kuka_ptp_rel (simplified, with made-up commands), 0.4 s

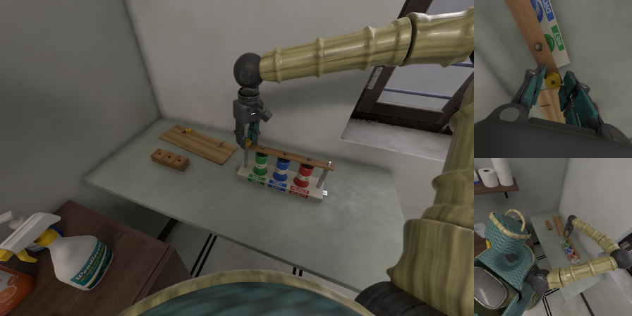R joints 131 45 56 119 -67 -75 46, 628 -174 1059, 1 0 -100, -27 96 -1, 35. Torso joints 610. Base. Head -13 44. Camera 130 -20 1463, 70 -17 -69, -23 -97 0

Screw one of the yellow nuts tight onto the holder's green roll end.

PTP_REL {A1 -3.91, A2 1.58, A3 4.97, A4 -0.01, A5 -2.08, A6 -3.16, A7 -43.57}
